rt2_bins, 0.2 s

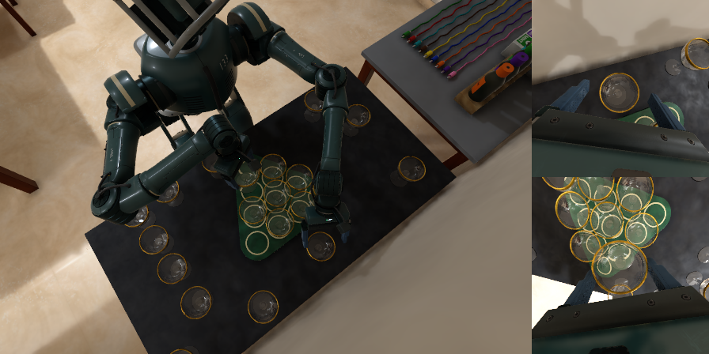R 390 -75 238, 18 9 -98, 46 -89 0, 87. L 682 3 160, 49 -29 -82, -50 -86 0, 104. Base. Camera 665 -207 1044, -26 21 -94, 61 79 1

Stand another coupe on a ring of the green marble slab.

0 127 136 104 128 128 133 64 128 128 128 128 128 128 13 128 128 128
